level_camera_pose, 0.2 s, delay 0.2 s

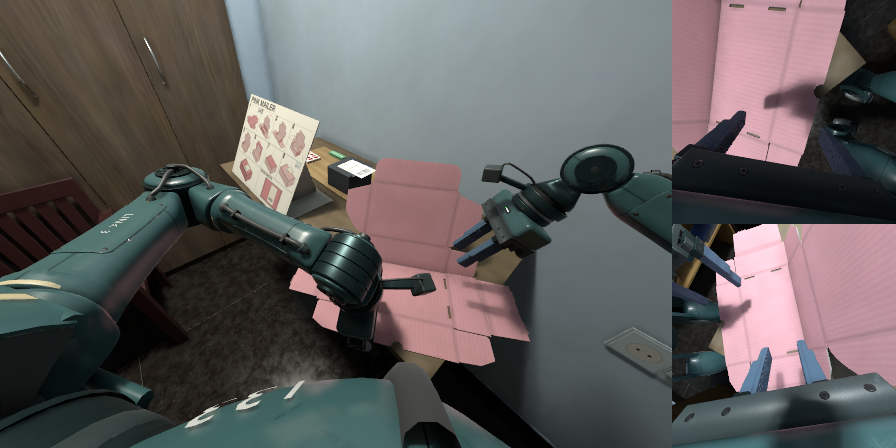R 247 324 293, -47 88 9, 23 3 97, 36. L 62 392 207, 24 94 25, -22 30 -93, 102. Base. Camera 440, 0 65 76, 100 0 0
R562581323453588509523503597036 L515598302524594525478530407102 B500500500

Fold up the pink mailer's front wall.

R545593325472596507523500597032
